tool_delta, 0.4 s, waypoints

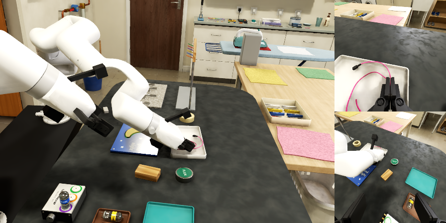R -145 331 601, 63 71 32, 45 0 -89, 89. L 96 527 811, 79 58 19, 24 0 -97, 1. Camera 1412, 2 44 90, 100 -5 0

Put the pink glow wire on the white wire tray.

R500500500 L493501496501500499499
